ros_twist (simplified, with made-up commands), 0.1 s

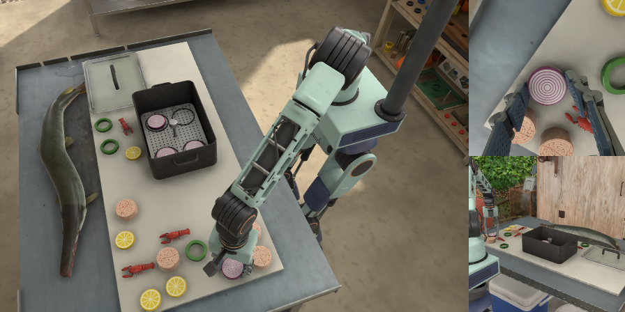R 490 382 37, 0 0 -100, 78 -62 0, 56. Base. Camera 608 697 957, -21 -56 -81, -94 33 1

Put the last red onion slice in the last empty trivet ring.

twist: {linear: {x: 0.002, y: -0.010, z: 0.054}, angular: {x: 0.00, y: 0.00, z: 0.00}}
gripper: {position: 0.054}
cmd_vel: {linear: {x: 0.000, y: 0.000}, angular: {z: 0.00}}
